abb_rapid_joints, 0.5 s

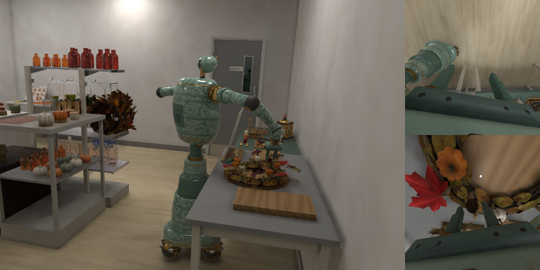R joints 80 88 -117 93 121 -54 -67, 306 -505 110, 7 26 -96, -96 26 0, 42. L joints -67 60 81 131 135 -130 1, 196 500 324, 0 0 -100, 83 55 0, 80. Torso joints 456. Base. Camera -1072 -1949 683, 49 85 -22, 87 -49 4
T_ROB_R: MoveAbsJ [79.5,88.1,-116.8,93.0,121.2,-54.2,-67.4], vmax, fine, tool0;
T_ROB_R: g_MoveTo 42.1;
T_ROB_L: MoveAbsJ [-66.9,59.7,81.1,130.7,135.0,-129.8,1.5], vmax, fine, tool0;
T_ROB_L: g_MoveTo 79.9;
Set_torso [456.5];
Set_base [0.0,0.0,0.0];

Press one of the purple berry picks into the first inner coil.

T_ROB_R: MoveAbsJ [84.2,76.8,-109.0,94.3,115.2,-70.5,-53.5], vmax, fine, tool0;
T_ROB_R: g_MoveTo 48.1;
T_ROB_L: MoveAbsJ [-66.9,59.7,81.1,130.8,135.0,-129.8,1.5], vmax, fine, tool0;
